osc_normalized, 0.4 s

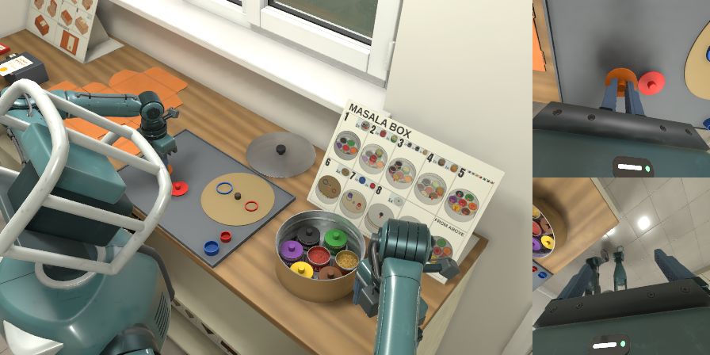R 442 -237 290, 0 0 -100, 0 -100 0, 110. L 288 545 58, 0 0 -100, 37 -93 0, 15. Base. Camera 86 -553 1035, 31 65 -69, 90 -43 0

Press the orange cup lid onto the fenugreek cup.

[0.000, 0.000, 0.000, 0.000, 0.000, 0.000, -1.00, 0.272, -0.442, 0.213, 0.000, 0.000, 0.000, 1.00, 0.000, 0.000, 0.000]
